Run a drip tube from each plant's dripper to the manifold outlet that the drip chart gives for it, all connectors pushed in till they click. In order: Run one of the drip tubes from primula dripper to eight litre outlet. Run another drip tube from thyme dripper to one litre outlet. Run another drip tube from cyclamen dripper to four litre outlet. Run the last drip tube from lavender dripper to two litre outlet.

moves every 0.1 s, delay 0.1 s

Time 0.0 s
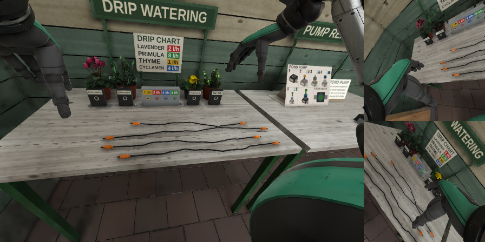C536 R547527360500600501443499582096t515488623i521606624m504606625r487607622l472604602e605538298 L442535311500600500557499418096t515512623i521394624m504394625r487393622l472396602e398509231 E466528

hold
B502498497
B507492491
B514483481
B522474471
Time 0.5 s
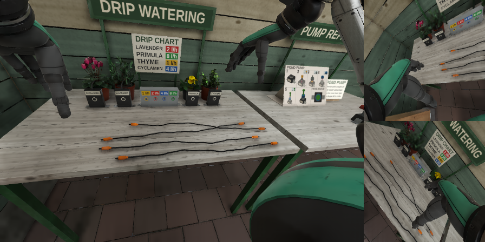C535 R547527360500600501443499582096t515488623i521606624m504606625r487607622l472604602e606538299 L442535311501600500557500418096t515512623i521394624m504394625r487393622l472396602e399509233 E466528

B528466461
B533460454
B536455449
B538452446
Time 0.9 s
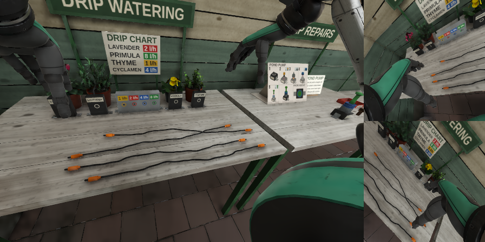C536 R547527360500600501443500582096t515488623i521606624m504606625r487607622l472604602e603538297 L442536311501600500557499418096t515512623i521394624m504394625r487393622l472396602e397509227 E466528

B539451445
B539452445
R501500500 B537454447
B534458452
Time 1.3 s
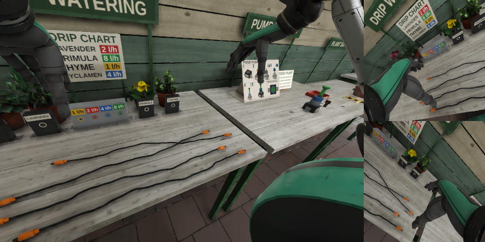C536 R547528360500600501443500582096t515488623i521606624m504606625r487607622l472604602e605538297 L442536311500600499557499418096t515512623i521394624m504394625r487393622l472396602e398508231 E466528

B530464459
B524471467
B517479475
B510488486
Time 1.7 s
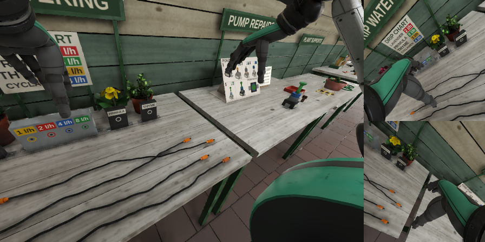C536 R547528360500600500443500582096t515488623i521606624m504606625r487607622l472604602e605538297 L442536311500600499557499418096t515512623i521394624m504394625r487393622l472396602e398508230 E466528

hold
hold
hold
hold
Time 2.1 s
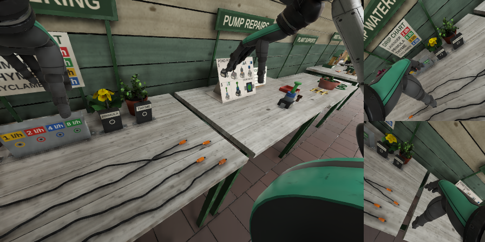C536 R547527360500600501443499582096t515488623i521606624m504606625r487607622l472604602e606538298 L442535311501600500557499418096t515512623i521394624m504394625r487393622l472396602e398509232 E466528

hold
hold
hold
hold
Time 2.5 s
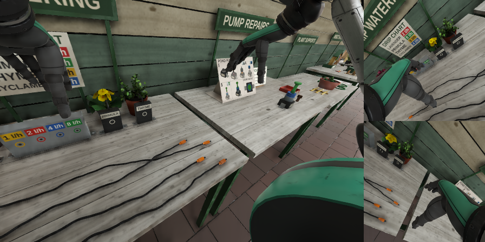C536 R547528360500600501443500582096t515488623i521606624m504606625r487607622l472604602e605538297 L442536311500600500557499418096t515512623i521394624m504394625r487393622l472396602e398509231 E466528

hold
R500495499e500497500 L500495499e500504503
R501488499e500490500 L501487499e500505507
R501479499e500483500 L501478499501500500500e502503509
